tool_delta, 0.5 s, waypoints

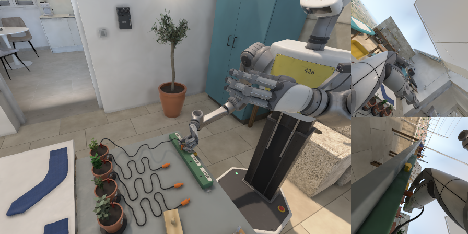R 46 723 732, -81 28 -52, 53 -4 -85, 6, tips 17 35 122, 19 67 123, 7 48 67, -11 47 60. L 171 163 414, -71 -12 70, 68 15 72, 104, tips 9 10 133, 25 -112 135, 7 -113 135, -11 -113 131. Base. Camera 777, 1 58 82, 100 -2 0

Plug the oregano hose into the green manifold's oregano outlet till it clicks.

R463504485501527501512t499492500i499508500m500498509r500497508 L500500501500500500500 B500500500
